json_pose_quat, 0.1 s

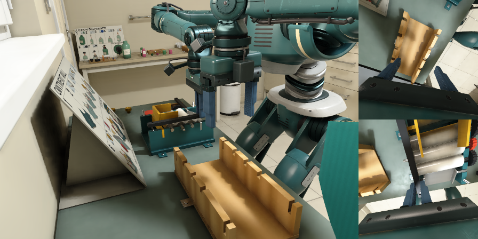R 344 93 100, 0 1 -100, 1 -100 -1, 13. L 373 322 179, 0 1 -100, -98 -19 0, 87. Base. Camera 614 769 384, -26 -88 -38, -95 31 -6
{"right": {"position": [0.344, 0.093, 0.100], "rotation": [0.003, -1.000, -0.005, 0.002], "gripper": 0.013}, "left": {"position": [0.373, 0.322, 0.179], "rotation": [0.002, -0.771, 0.637, 0.003], "gripper": 0.087}, "base": [0.000, 0.000, 0.000]}

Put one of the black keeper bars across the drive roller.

{"right": {"position": [0.344, 0.093, 0.096], "rotation": [0.003, -1.000, -0.004, 0.002], "gripper": 0.000}, "left": {"position": [0.373, 0.321, 0.179]}}
